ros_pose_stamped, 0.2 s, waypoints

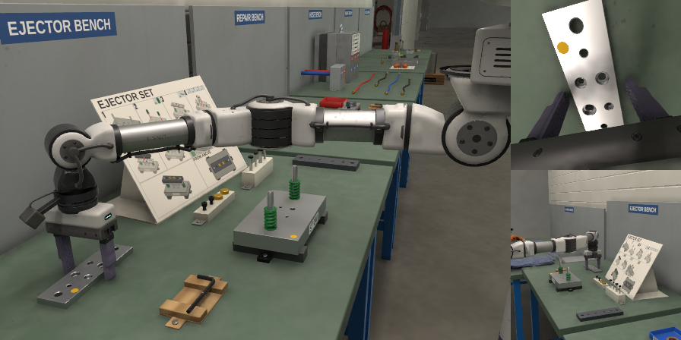R 758 444 14, -1 0 -100, 96 27 -1, 76. Base. Camera 110 861 435, 54 -78 -32, -83 -56 -2
pose: {position: {x: 0.7580, y: 0.4438, z: 0.0135}, orientation: {x: -0.603, y: -0.798, z: 0.004, w: 0.005}}
gripper: {position: 0.0760}
base: {forward: 0.0000, left: 0.0000, turn_left: 0.000}

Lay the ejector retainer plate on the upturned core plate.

pose: {position: {x: 0.7579, y: 0.4439, z: 0.0134}, orientation: {x: -0.603, y: -0.798, z: 0.004, w: 0.005}}
gripper: {position: 0.0360}
